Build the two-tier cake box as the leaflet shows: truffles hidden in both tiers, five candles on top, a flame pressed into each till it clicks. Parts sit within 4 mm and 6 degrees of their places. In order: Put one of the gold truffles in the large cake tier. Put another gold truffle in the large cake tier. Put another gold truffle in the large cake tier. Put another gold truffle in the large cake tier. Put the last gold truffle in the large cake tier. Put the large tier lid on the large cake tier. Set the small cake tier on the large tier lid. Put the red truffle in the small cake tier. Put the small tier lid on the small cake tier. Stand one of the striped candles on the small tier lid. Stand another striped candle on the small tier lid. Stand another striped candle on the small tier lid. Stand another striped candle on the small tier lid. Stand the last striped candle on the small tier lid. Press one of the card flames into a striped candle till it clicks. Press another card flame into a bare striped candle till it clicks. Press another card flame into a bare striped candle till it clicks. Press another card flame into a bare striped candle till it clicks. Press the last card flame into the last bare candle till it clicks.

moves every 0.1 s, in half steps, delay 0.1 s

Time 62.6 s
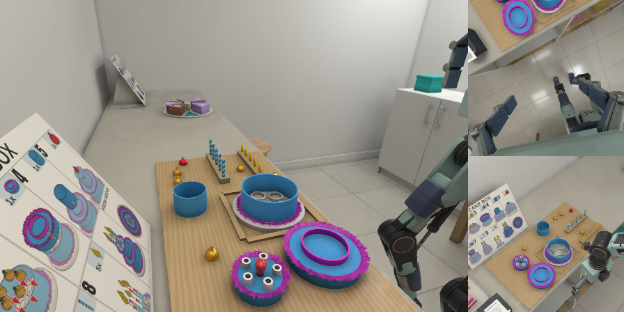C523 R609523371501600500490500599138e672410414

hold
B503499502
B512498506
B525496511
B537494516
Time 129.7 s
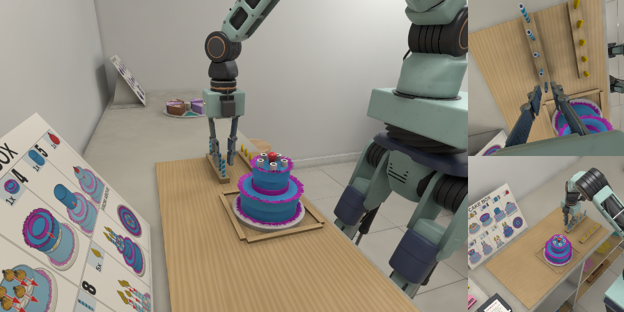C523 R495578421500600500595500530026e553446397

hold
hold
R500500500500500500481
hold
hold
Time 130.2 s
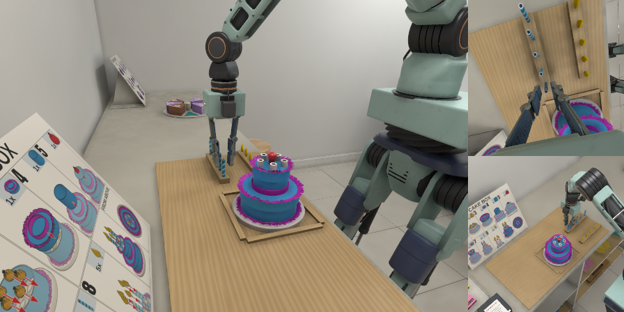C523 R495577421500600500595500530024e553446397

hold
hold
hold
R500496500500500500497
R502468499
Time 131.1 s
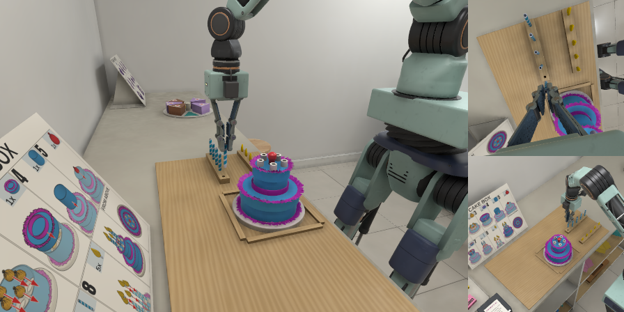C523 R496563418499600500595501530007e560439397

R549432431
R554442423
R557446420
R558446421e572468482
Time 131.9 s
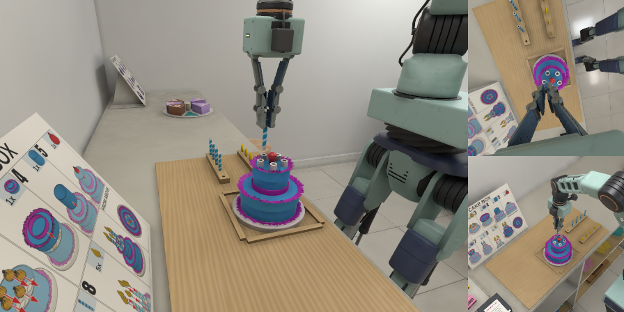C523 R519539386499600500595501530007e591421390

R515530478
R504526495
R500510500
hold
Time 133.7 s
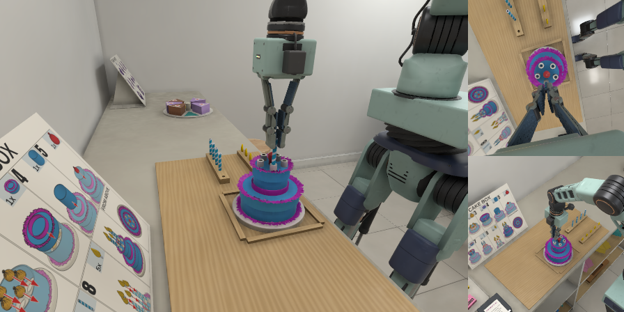C523 R522548381500600499595501530007e591423386

hold
hold
hold
R500484500
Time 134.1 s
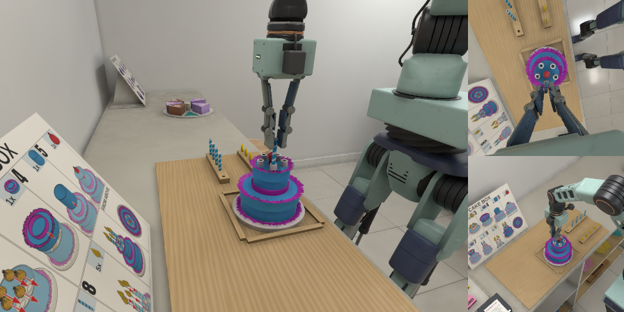C523 R522548381500600499595501530014e591423386

R500456500
R497432504
R493418513
R479440532
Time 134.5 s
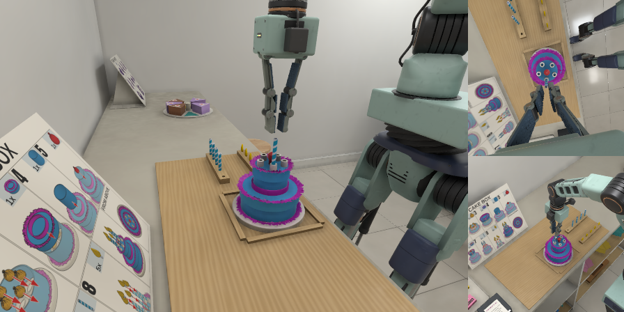C523 R522537382499600499595501530014e595420390

R463494558
R451538574
R449550575
R451550578
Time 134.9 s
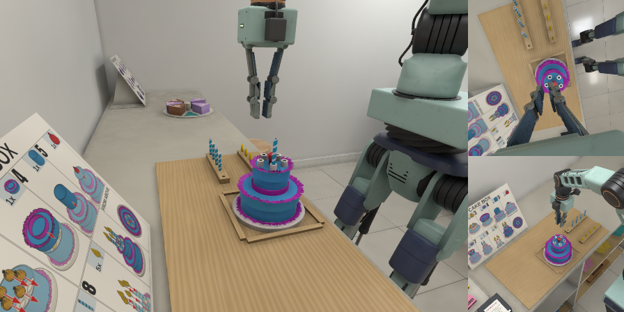C523 R514537394500600499595500530014e591420393

R451550578500500500500e432536500
R452548576
R449548575
R450548577501500502500
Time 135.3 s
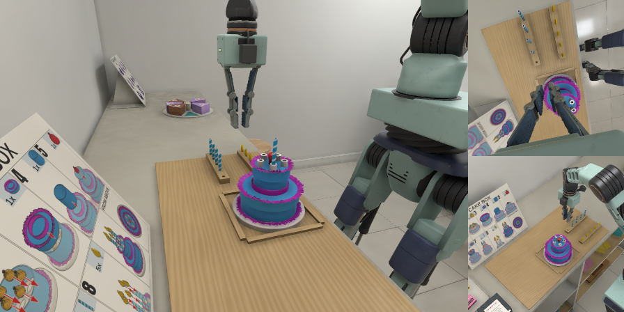C523 R502549413501600499595500530014e572429395

R452550576
R456556569
R464568556
R477578537
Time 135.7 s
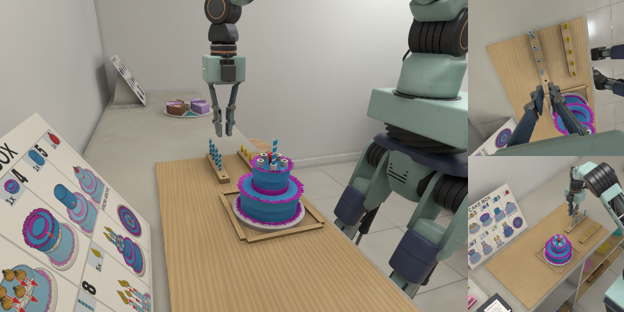C523 R493560427501600499595500530014e561437400

R490578515
R498568501
R501552497
R500530500
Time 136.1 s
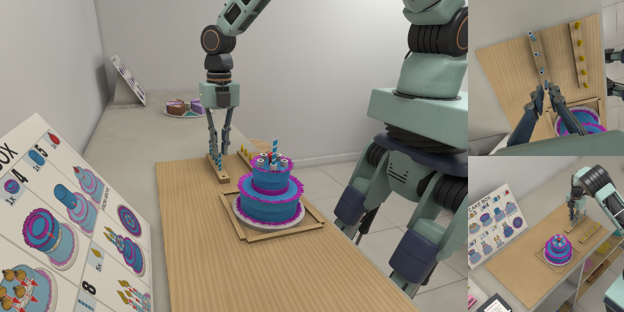C523 R491575430500600499595500530014e551446403

R500512500
hold
hold
hold
R500498500500500500492
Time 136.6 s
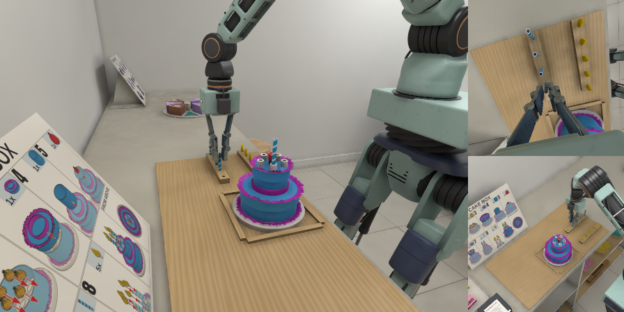C523 R491578430500600499595500530014e550449403

hold
hold
hold
hold
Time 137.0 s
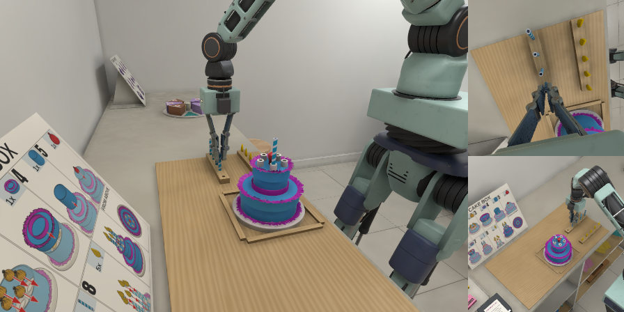C523 R491578430500600499595500530007e550448403

hold
R502484499
R502452499
R508424489
R521410475
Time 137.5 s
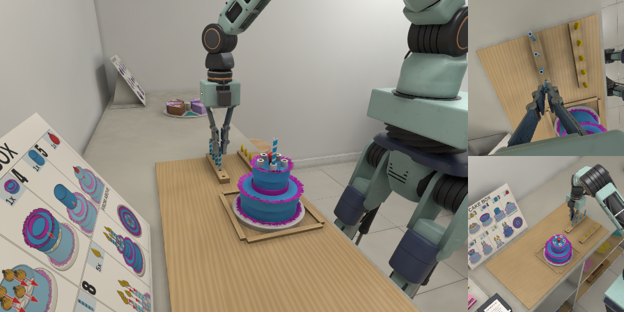C523 R492569429500600499595501530007e554443402

R536412458e564444470
R550428441e570448465
R560444429501500497500e574450469
R564448425
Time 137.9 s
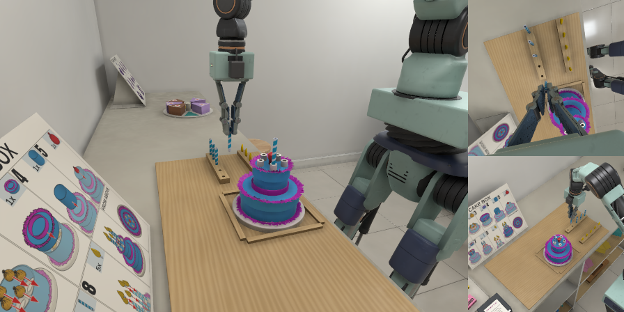C523 R500554419499600499595501530007e565433397

R566450424
R566450424
R564452425
R562452426
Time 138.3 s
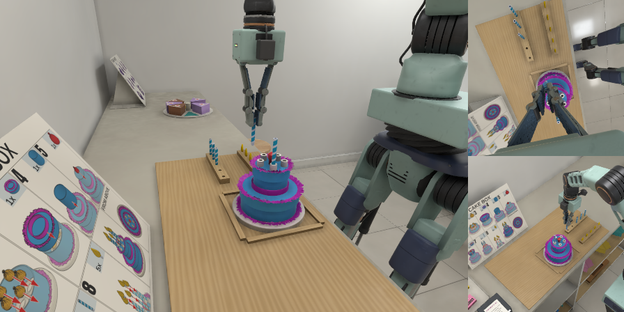C523 R515543403500600499595500530007e583423394

R560466427
R559494432
R543522449
R522538473
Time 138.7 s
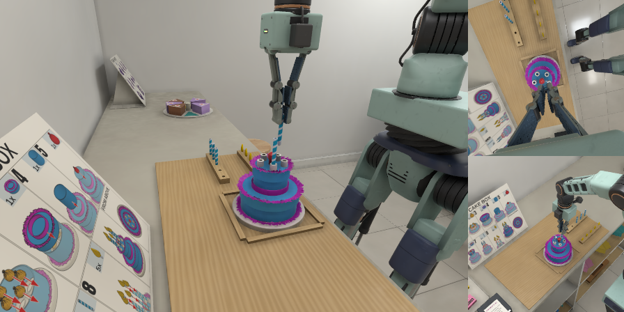C523 R528539387500600500595500530007e598417393

R507534492
R500516500
hold
R500500500
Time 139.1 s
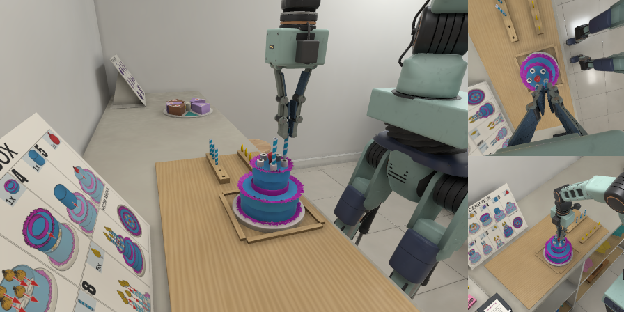C523 R529544386501600500595499530007e597418391

hold
R500502500
R500504500
R500506500497500499500
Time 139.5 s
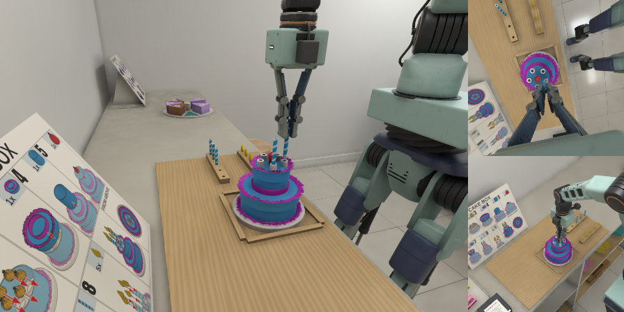C523 R529544386501600500595499530007e596418391

R500508500
R501510502
R500512500
R500512500
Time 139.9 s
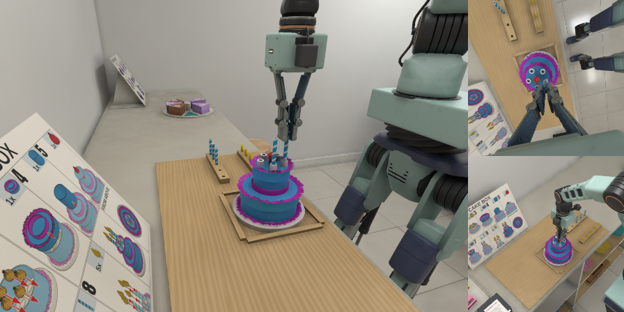C523 R529546386501600498595500530007e595419391

R500512500
R500508500
R500504500
hold
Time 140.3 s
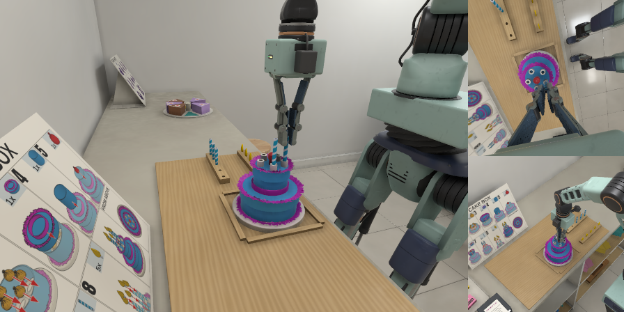C523 R529548386501600498595499530007e594420390

hold
hold
R500500500500500500506
hold
hold
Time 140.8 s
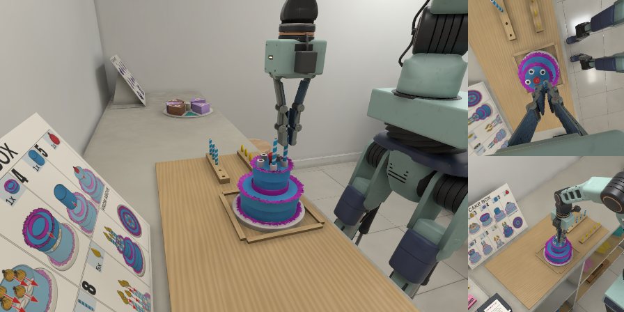C523 R529548386501600498595499530008e594420390

hold
R500488500
R500458500
R497430504
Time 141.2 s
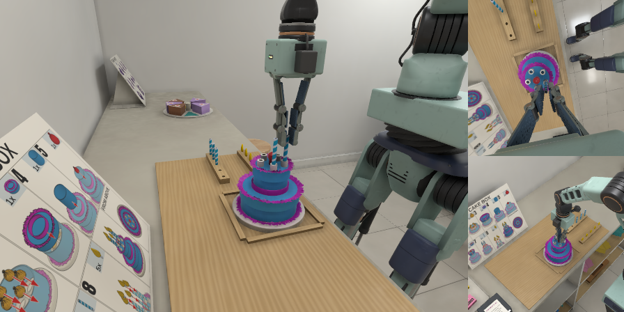C523 R529547386501600498595499530014e594419390

R490418515
R474434532
R456486558502500499500e476508497
R442532574
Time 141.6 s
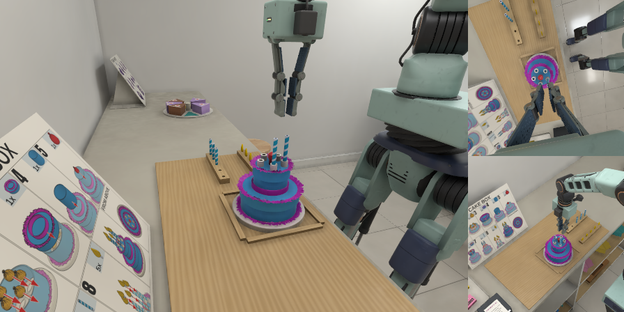C523 R526532389501600498595500531014e600415398

R434550581
R438550583
R440546582501500502500
R439546581
